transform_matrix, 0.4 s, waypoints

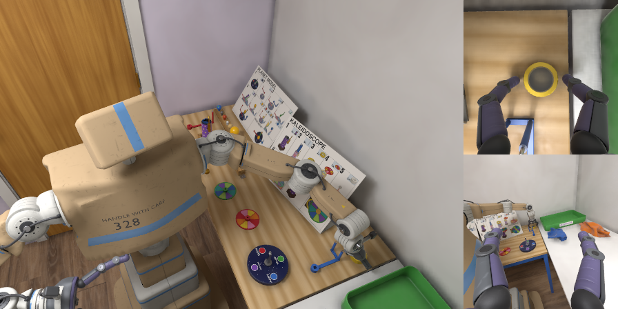R 325 -124 383, 33 94 -7, 92 -34 -21, 126, tips 0 -74 146, 0 74 147. L 439 651 19, 5 50 -86, 99 -11 0, 73, tips 0 45 146, 0 -44 146. Base. Camera 685 -64 1098, -61 37 -70, 50 87 2
right matrix: 0.217 0.919 0.328 0.325 -0.002 -0.335 0.942 -0.124 0.976 -0.205 -0.071 0.383; gripper: 0.126; thumb: 0.000 -0.074 0.146; index: 0.000 0.074 0.147
left matrix: 0.093 0.994 0.054 0.439 0.860 -0.108 0.499 0.651 0.502 0.001 -0.865 0.019; gripper: 0.073; thumb: 0.000 0.045 0.146; index: 0.000 -0.044 0.146
base: 0.000 0.000 0.000

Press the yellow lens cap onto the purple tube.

right matrix: 0.216 0.920 0.328 0.324 -0.003 -0.335 0.942 -0.124 0.976 -0.204 -0.070 0.383
left matrix: 0.092 0.994 0.055 0.439 0.860 -0.108 0.499 0.651 0.502 0.002 -0.865 0.019; gripper: 0.062; thumb: 0.000 0.040 0.146; index: 0.000 -0.039 0.146
